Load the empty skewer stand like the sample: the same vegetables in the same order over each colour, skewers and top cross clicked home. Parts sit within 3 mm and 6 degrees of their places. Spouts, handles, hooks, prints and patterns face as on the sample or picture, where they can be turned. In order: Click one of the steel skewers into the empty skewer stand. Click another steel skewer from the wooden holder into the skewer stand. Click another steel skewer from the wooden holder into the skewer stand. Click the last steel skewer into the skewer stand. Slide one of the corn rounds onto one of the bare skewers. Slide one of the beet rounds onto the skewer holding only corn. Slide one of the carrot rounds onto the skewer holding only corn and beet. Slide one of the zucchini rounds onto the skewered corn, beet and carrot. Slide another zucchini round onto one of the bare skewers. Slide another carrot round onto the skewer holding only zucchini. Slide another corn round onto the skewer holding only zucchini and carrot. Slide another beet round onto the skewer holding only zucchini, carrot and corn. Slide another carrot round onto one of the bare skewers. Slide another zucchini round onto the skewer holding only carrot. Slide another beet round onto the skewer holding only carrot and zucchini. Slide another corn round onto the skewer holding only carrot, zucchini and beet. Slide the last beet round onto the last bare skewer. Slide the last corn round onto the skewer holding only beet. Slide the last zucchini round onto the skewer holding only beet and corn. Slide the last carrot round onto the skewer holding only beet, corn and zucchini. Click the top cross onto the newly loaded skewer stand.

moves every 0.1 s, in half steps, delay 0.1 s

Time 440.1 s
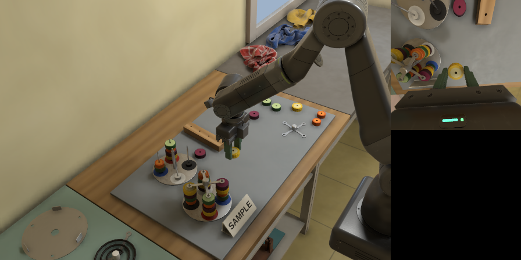C539 R508714481501600500561500580039e562590444

R396490515
R398492516
R398496516
R396498515
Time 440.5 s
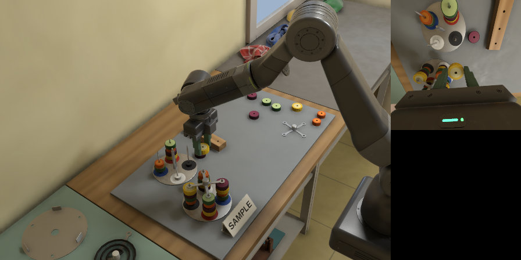C539 R484712485501600500561500580039e549599447

R399500514
R403500514
R417500513
R433502511
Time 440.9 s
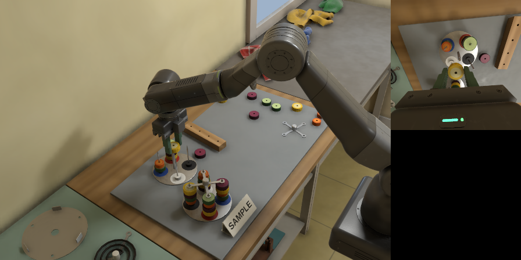C539 R462712488501600500560500580039e535612449

R458504508
R477504503
R493502501
R500500500
